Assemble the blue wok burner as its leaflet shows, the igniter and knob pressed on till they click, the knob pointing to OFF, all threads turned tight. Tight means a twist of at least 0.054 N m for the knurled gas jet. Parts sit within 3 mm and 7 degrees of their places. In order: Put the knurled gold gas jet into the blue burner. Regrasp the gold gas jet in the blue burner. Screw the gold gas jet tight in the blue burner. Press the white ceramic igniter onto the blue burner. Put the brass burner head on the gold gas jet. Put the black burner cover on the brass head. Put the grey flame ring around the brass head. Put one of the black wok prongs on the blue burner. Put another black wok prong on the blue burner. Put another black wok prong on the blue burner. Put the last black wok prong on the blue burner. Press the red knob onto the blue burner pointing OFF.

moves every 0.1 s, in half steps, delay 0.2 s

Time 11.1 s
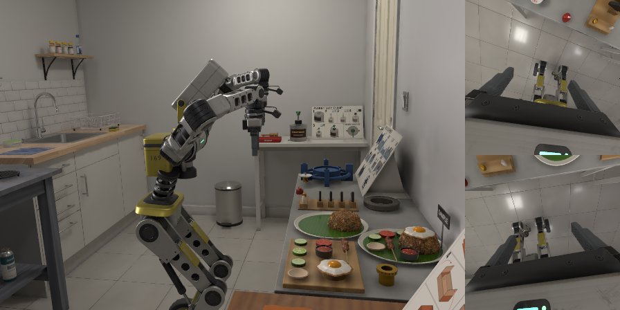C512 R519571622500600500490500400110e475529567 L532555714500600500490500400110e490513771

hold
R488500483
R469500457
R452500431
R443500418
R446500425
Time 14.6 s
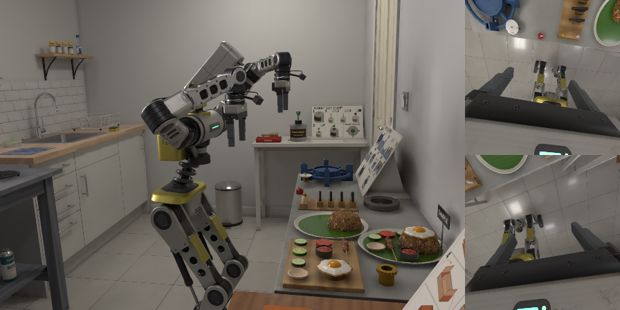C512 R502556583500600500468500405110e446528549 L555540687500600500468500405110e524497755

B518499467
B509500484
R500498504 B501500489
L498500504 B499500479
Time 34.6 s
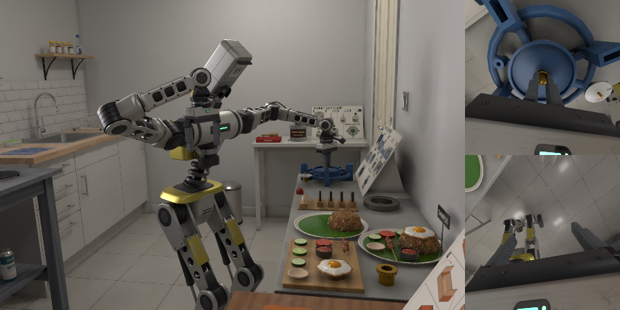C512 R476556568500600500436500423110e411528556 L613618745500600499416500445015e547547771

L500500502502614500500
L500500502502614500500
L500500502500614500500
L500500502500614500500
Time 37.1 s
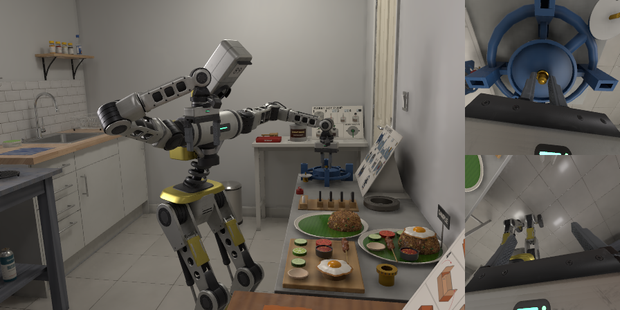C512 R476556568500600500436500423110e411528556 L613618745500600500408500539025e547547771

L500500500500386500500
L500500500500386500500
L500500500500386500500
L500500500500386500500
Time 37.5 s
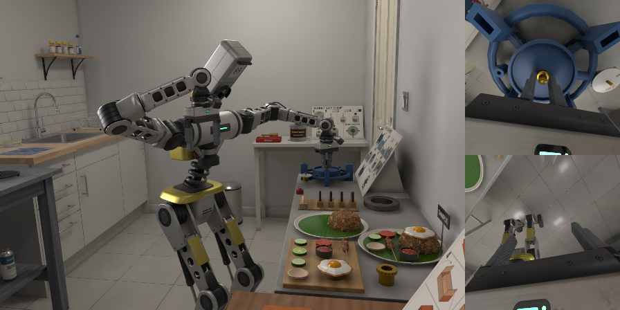C512 R476556568500600500436500423110e411528556 L613618745500600500416500446025e547547771

L500500500500386500500e498506502
L500500500500388500500
L500500500500388500500
L500500500500386500500
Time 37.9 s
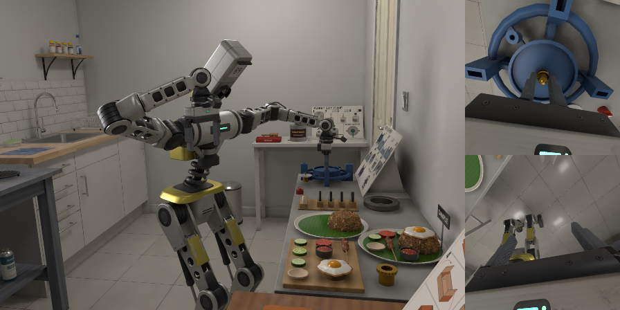C512 R476556568500600500436500423110e411528556 L613618745500600500486500401025e547547771

L500500500500386498500
L500500500500386498500
L500498500498386500500
L500500500498386500500e502504500
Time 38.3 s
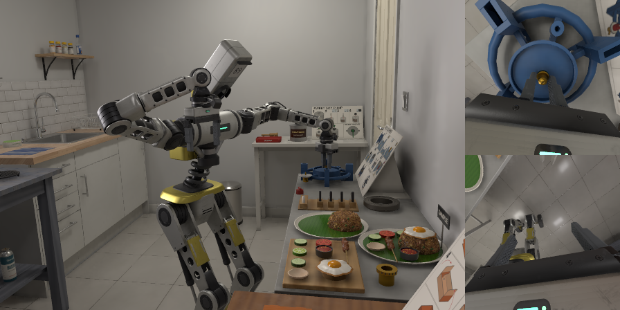C512 R476556568500600500436500423110e411528556 L613618745500600500566500425025e547547771

L500500500500388500500
L500500500500388500500
L500500500500386500500
L500500500500386500500
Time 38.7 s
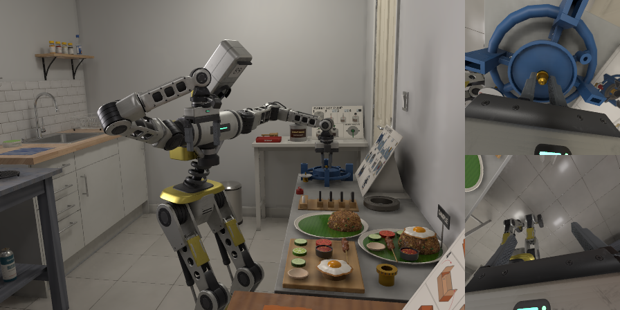C512 R476556568500600500436500423110e411528556 L613618745500600500600500501025e547547771

L500500500500394500500
L500500500500434500500e498508502
hold
hold
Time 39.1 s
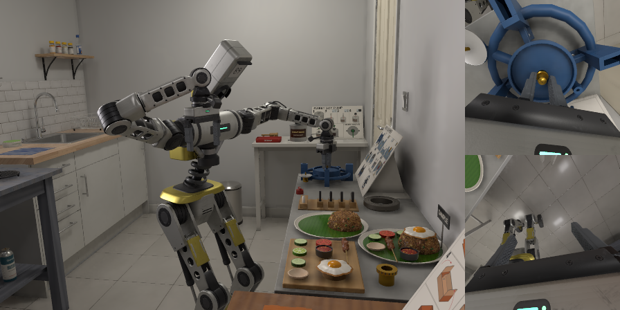C512 R476556568500600500436500423110e411528556 L613618745500600500569500572025e547546771

L500500500500500500500
hold
L500500500500502500485
L500500500500516500500
L500500502500536500500
L500500500500568500500
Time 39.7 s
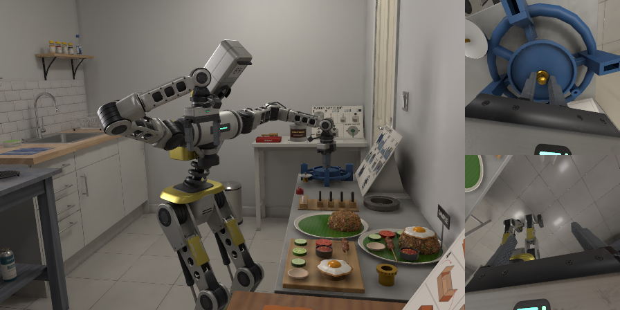C512 R476556568500600500436500423110e411528556 L613618745500600500567500575015e547547771

L500500500502598500494
L500500500500610500504
L500500500500612500500
L500500500500614500500
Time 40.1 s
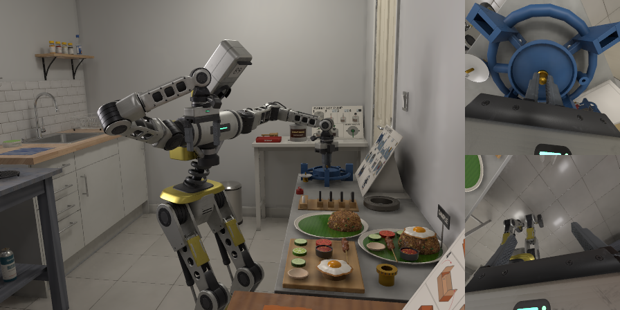C512 R476556568500600500436500423110e411528556 L613618745500600500594500534015e547547771

L500500500500614500500
L500500500500614500500
L500500500500614500500e498506502
L500500500500614500500
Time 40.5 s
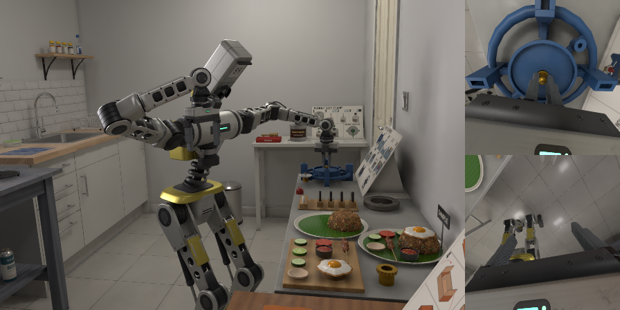C512 R476556568500600500436500423110e411528556 L613618745500600500587500451015e547547771

L500500500500614500500
L500500502500612500500
L500500502500612500500
L500500502500614500500
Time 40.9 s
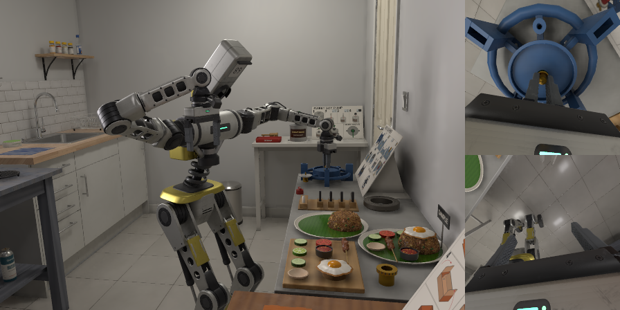C512 R476556568500600500436500423110e411528556 L613618745500600500519500402015e547547771

L500500502500614500500e498508502
L500500502502614500500
L500500502502614500500
L500500502500614500500
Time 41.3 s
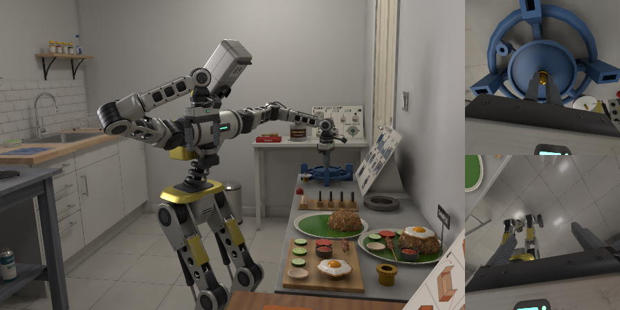C512 R476556568500600500436500423110e411528556 L613618745500600500438499421015e547547771

L500500502500612500500
L500500502500612500500
L500500502500614500500
L500500502500614498500
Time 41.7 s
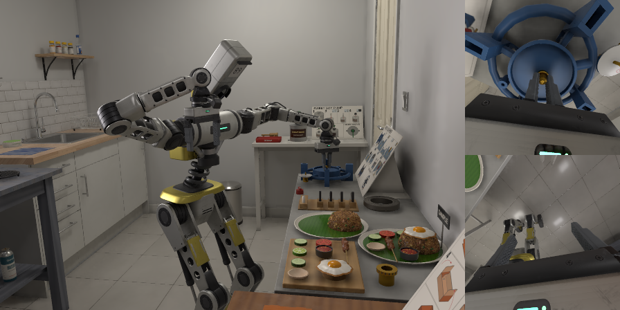C512 R476556568500600500436500423110e411528556 L613618745500600500400500496015e547547771

L500500502500614498500e498506502
L500502502502614500500
L500502502502614500500
L500502502500614500500
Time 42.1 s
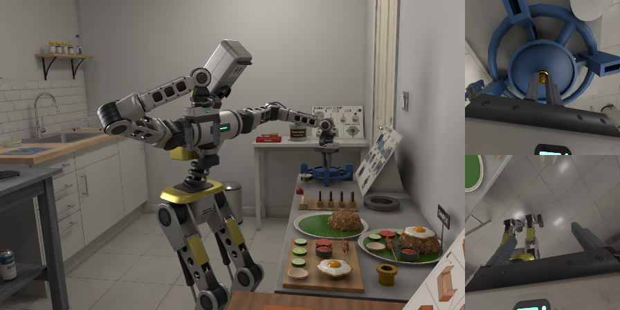C512 R476556568500600500436500423110e411528556 L613618745500600499424500565015e547548771

L500500502500604500500
L500500502500564500500
L500500502500524500500
hold
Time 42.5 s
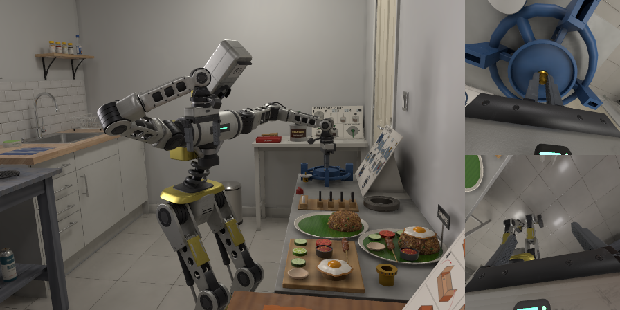C512 R476556568500600500436500423110e411528556 L613618745500600500500500600015e547547771

hold
L500500502500482500510
L500500502500462500500
L500500500500430500500
